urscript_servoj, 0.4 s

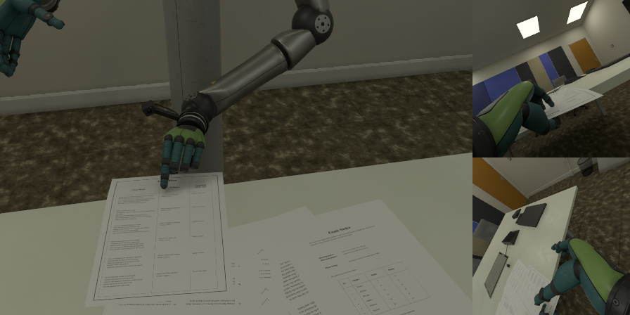R joints -1 27 -15 134 5 -68 124, 501 -170 990, 66 68 -33, 54 -73 -42, 96, tips 15 -12 123, 21 106 124, 4 106 125, -13 107 122, -28 104 102. L joints 14 17 -59 77 -83 -54 124, 554 63 751, 80 -9 -60, -61 -13 -78, 15, tips 15 -25 124, 15 -65 126, 6 -44 74, -10 -40 67, -21 -39 59. Camera 1224 287 1315, -80 -11 -59, -14 99 0
servoj([-0.0184, 0.4626, -0.2545, 2.3458, 0.0934, -1.1931, 2.1587]) # right
rq_move(0) # right
set_thumb([0.015, -0.012, 0.123]) # right
set_index([0.021, 0.106, 0.124]) # right
set_middle([0.004, 0.106, 0.125]) # right
set_ring([-0.013, 0.107, 0.122]) # right
set_little([-0.028, 0.104, 0.102]) # right
servoj([0.2365, 0.3033, -1.0381, 1.3416, -1.4440, -0.9455, 2.1557]) # left
rq_move(216) # left
set_thumb([0.015, -0.025, 0.124]) # left
set_index([0.015, -0.065, 0.126]) # left
set_middle([0.006, -0.044, 0.074]) # left
set_ring([-0.010, -0.040, 0.067]) # left
set_little([-0.021, -0.039, 0.059]) # left

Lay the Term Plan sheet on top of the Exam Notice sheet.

servoj([0.2338, 0.3051, -1.0326, 1.3579, -1.4310, -0.9440, 2.1360]) # left
rq_move(231) # left
set_thumb([0.015, -0.028, 0.124]) # left
set_index([0.015, -0.062, 0.126]) # left
set_middle([0.006, -0.043, 0.074]) # left
set_ring([-0.010, -0.040, 0.065]) # left
